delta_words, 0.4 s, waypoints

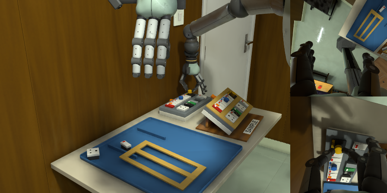R 231 519 1479, 0 100 -1, 91 -1 -41, 16, tips 0 -18 145, 23 78 145, 0 15 146, -23 78 145. L 23 141 584, 0 100 0, 28 0 96, 126, tips 0 76 145, 23 -74 147, 0 -74 147, -23 -74 147. Base. Camera 598, -1 35 94, 100 2 0

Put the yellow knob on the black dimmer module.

R down 5 close 15t500513495i500500500m500479491r500500500 L tipaway 0 B500500500
